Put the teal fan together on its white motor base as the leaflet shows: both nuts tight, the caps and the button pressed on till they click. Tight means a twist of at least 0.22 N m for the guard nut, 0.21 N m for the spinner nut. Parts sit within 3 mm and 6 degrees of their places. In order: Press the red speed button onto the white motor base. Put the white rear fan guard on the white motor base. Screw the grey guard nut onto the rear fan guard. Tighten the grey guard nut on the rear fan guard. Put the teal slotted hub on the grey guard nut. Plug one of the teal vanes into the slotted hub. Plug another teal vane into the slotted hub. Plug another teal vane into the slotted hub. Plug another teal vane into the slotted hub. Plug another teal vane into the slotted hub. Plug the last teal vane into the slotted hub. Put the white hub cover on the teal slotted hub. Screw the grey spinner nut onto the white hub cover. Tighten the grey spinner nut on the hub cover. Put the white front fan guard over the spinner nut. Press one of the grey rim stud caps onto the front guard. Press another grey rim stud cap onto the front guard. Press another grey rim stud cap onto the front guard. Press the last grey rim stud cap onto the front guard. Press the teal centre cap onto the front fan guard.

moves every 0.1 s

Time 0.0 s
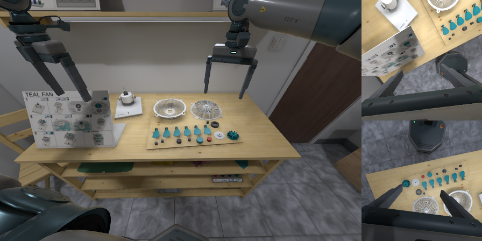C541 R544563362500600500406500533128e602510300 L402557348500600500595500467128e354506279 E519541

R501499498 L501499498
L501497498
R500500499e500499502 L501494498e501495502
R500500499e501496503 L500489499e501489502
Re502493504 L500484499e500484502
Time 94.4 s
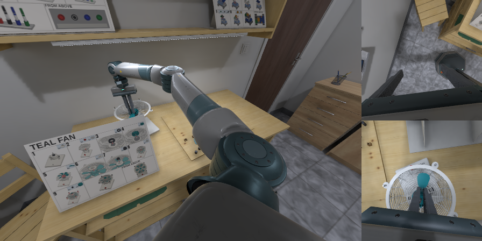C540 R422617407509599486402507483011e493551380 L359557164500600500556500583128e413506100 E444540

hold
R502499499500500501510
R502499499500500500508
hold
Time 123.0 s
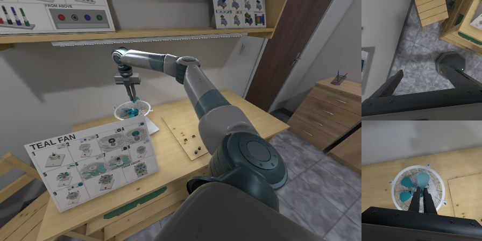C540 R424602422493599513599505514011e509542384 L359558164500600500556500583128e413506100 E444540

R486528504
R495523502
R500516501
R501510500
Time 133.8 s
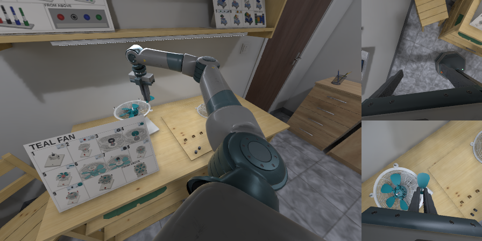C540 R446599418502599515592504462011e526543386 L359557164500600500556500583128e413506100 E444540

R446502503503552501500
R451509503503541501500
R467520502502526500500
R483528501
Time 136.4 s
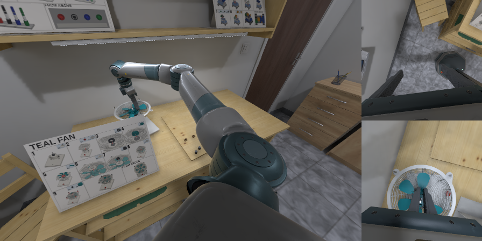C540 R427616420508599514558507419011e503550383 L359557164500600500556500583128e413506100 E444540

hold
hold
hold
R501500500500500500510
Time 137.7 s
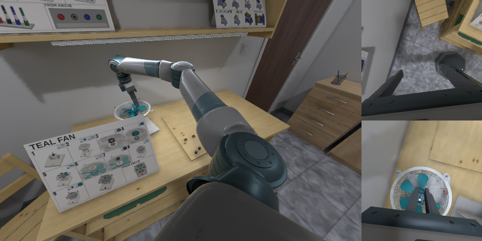C540 R429608420508599514559507419019e505546383 L359557164500600500556500583128e413506100 E444540

R550472498498490501500
R567487498498485502500e573495510
R577501497497482502500e583503507
R582509496496480501500
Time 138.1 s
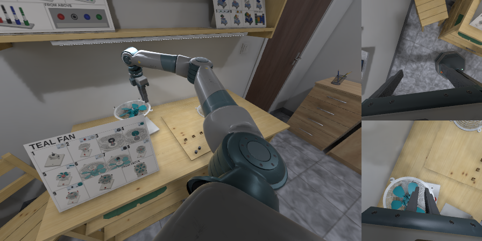C540 R444601419505599513568507427019e527544387 L359557164500600500556500583128e413506100 E444540

R584513495495479501500
R583514495495479501500
R583515495496479501500
R583516495496479500500
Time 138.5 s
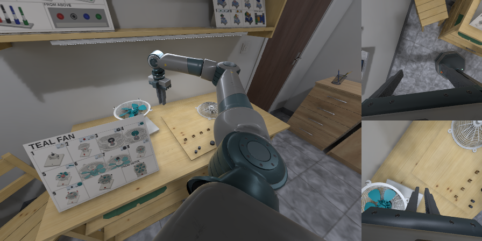C540 R475606418499600509585505447019e555548384 L359557164500600500556500583128e412506100 E444540

R583517495496479500500
R582517495496480500500
R582516495496480500500
R583516495496480500500
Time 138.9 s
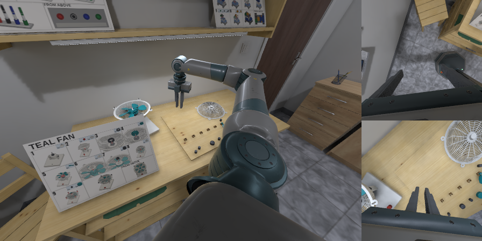C540 R502612417497600505595504469019e579553376 L359557164500600500556500583128e412505100 E444540

R583516495496479499500
R583516495496479499500
R582516495496479499500e548507463 Le499499500
R583516495496479499500e544507463
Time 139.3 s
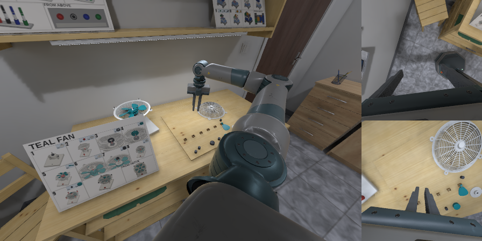C540 R529618416497600500600503492019e598555363 L358557164500600500556500583128e412505100 E444540

R583517495496479499500e540508463
R583517495497479499500
R580516495497480498500
R574515495497480498500
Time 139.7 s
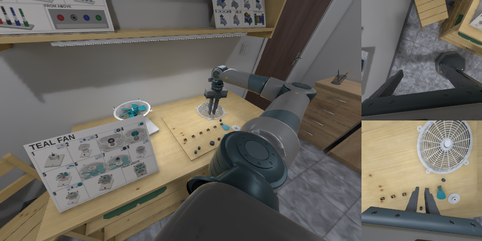C540 R557624414499600496599502516019e611558351 L358557164500600500556500583128e412506100 E444540

R562515496497479498500e518502478
R550517497497479498500
R534519498498481497500
R519519498498484497500
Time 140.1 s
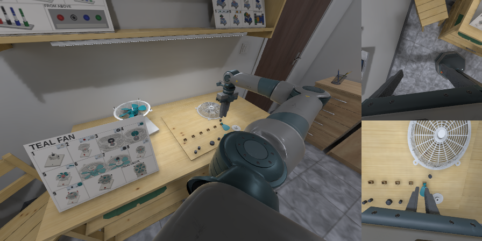C540 R573629414501600493593501537019e616558345 L358557164500600500556500583128e411506101 E444540

R509515498499488498500
R503510499
R501506499
hold
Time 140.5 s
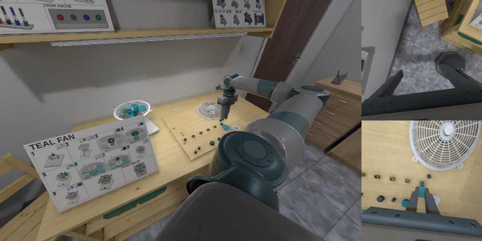C540 R577634413505600492588500548019e616558346 L358557164500600500556500583128e412506100 E444540

hold
hold
hold
R500505499
R501511499
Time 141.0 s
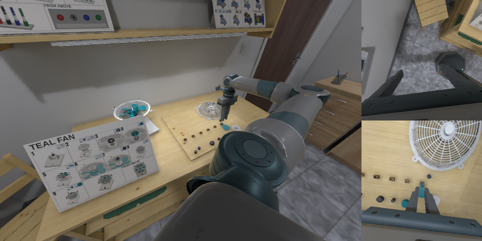C540 R577635413505600492587500549019e615558346 L358557164500600500556500583128e412506100 E444540

R501518499
R501520500e498505502
R500520500
R500516500
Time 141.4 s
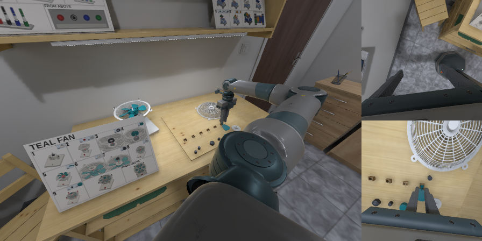C540 R577642413505600492587500548019e615559346 L358557164500600500556500583128e411506100 E444540

R500511499
R500506499
R500503499
hold
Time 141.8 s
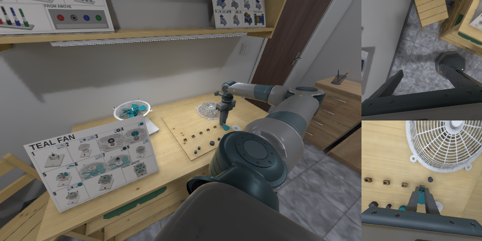C540 R577645413505600492587500548019e614559347 L358557164500600500556500583128e411506100 E444540

hold
hold
R501499499500499500481
hold
hold
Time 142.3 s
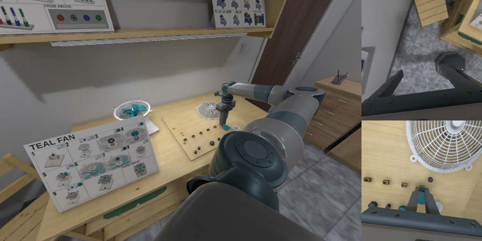C540 R577645413505600492587500549019e614559347 L358557164500600500556500583128e411506100 E444540

R501499499500500500500
hold
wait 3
R500493499
R499485499
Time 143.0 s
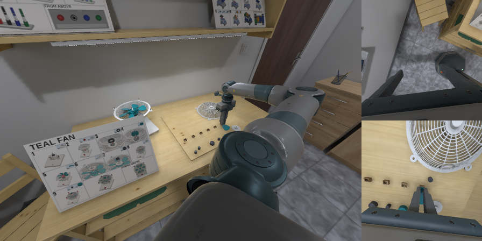C540 R577645413505600492587500549011e614559347 L358557164500600500556500583128e411506100 E444540

R495474499
R488466499e500498500
R475461498500498500500e494497508
R460461498500496499500e487497516
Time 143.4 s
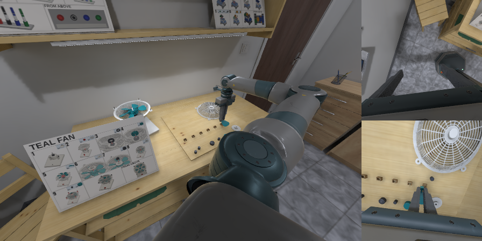C540 R572634413505600492587500550011e614558347 L358557164500600500556500583128e411506101 E444540

R445464498499494499500e479498524
R436468499499492498500
R430471499499491499500
R428472499500491499500
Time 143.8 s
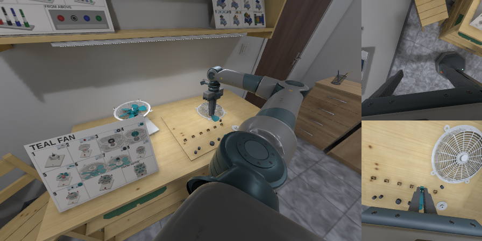C540 R553625413507599492582499557011e606557356 L358558164500600500556500583128e411506100 E444540

R427472498500491499500
R427472498500490499500
R427472498500490499500
R428473498500490499500
